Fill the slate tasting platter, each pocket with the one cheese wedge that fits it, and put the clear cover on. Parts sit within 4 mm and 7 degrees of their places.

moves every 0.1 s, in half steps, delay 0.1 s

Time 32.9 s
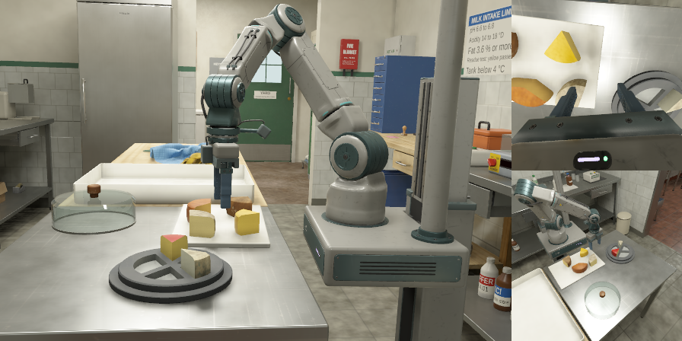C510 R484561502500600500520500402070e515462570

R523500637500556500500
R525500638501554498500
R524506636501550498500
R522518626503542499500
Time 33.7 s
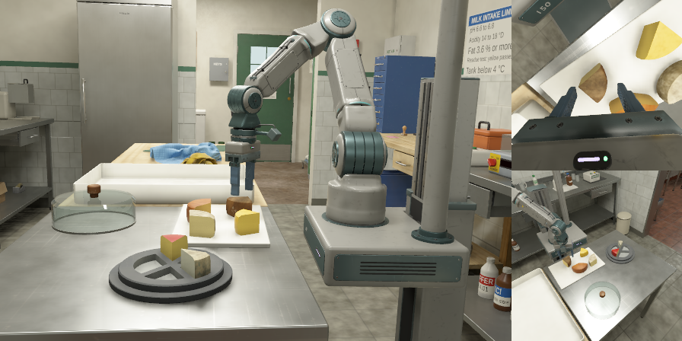C510 R493567550500600499457499409070e553460593

hold
hold
R499500502500500500500
R500502500
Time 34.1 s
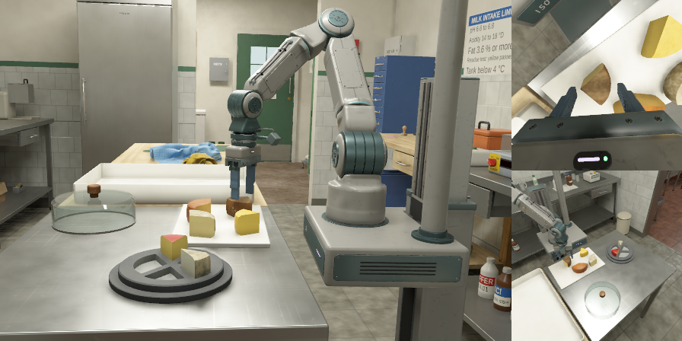C510 R493569551500600501456500410070e552460592

R502518501
R504534500498498499497
R503538499
R502532501500500500497
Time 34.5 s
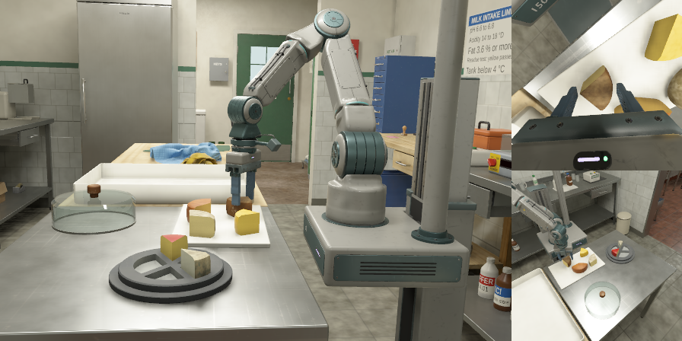C510 R493574551501600500457500410067e549460592

R500518500
R500508500500500500497
hold
R500500500500500500497
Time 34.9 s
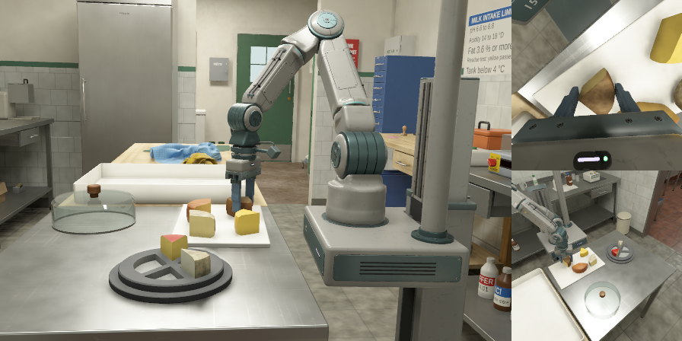C510 R493577551500600500457500410061e546461592

hold
R500500500500500500497
R500496500
R501482498500506500500
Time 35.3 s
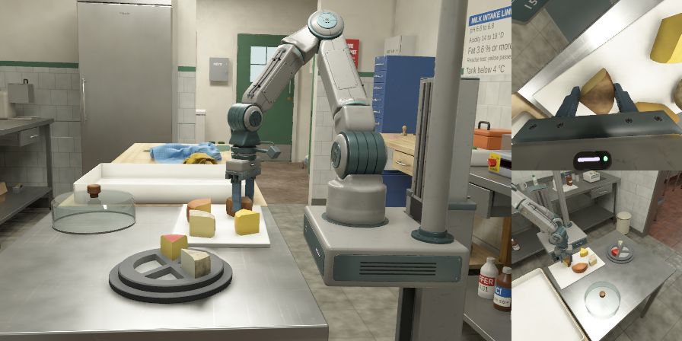C510 R493577551500600500457500410057e545461592

R498462495500518500500
R494442475500546500500
R488432450500574500500
R481444424500594500500e507442384
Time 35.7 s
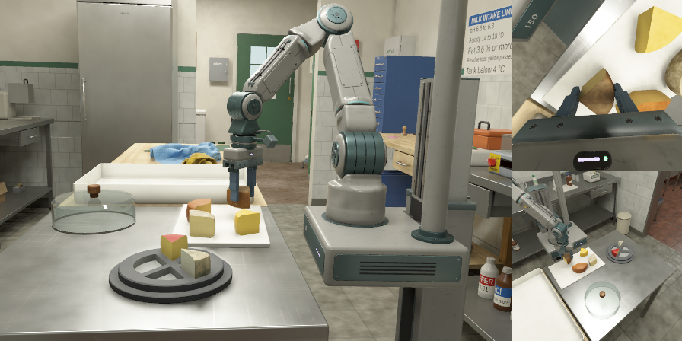C510 R493568547500600500437500423057e550457588

R479466410500602500500
R480484411500600500500
R481494420500596500500e479478395
R483498428498592499500e474490425
